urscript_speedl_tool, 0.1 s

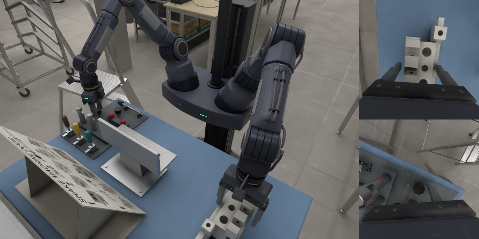R -358 684 842, 0 100 0, 11 0 99, 46. L 156 616 338, -10 99 -14, -80 0 60, 94. Base. Camera 710, 0 66 75, 100 0 0

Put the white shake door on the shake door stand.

speedl(in_tool([0.000, 0.000, 0.000, -0.01, 0.00, 0.06]), a=5) # right
rq_move(239) # right
speedl(in_tool([-0.001, 0.004, -0.001, 0.00, 0.00, 0.00]), a=5) # left
rq_move(127) # left
set_base([0.000, 0.000, 0.00])
